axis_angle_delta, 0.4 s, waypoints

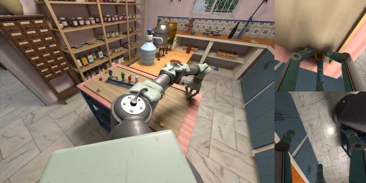R 396 -382 267, 0 0 -100, 0 100 0, 142, tips 0 -82 147, 71 41 147, -71 41 147. L 566 541 27, 0 1 -100, -16 99 1, 26, tips 0 19 147, 18 -11 147, -19 -11 147. Base. Head 80 43. Camera 40 81 578, 13 72 -68, 98 -18 0

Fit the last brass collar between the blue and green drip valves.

right position: 0.1 0.0 0.0; rotation: -0.87 0.48 0.09 0.1
left position: 0.0 0.0 0.6; rotation: -0.06 0.99 -0.13 0.3; gripper: 0.9; thumb: 0.0 -0.8 -0.5; index: -1.1 0.6 -0.6; middle: 1.1 0.7 -0.6
base: 0.0 0.0 0.0
